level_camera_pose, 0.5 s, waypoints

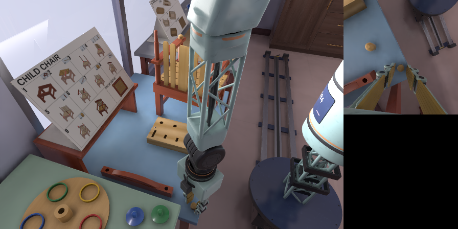R 86 783 339, 0 100 0, 61 0 -79, 39. Base. Camera 819, 0 70 72, 100 0 0
R522696335500600500561500421039 B500500500

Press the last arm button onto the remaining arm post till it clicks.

R521698335500600500561500420012
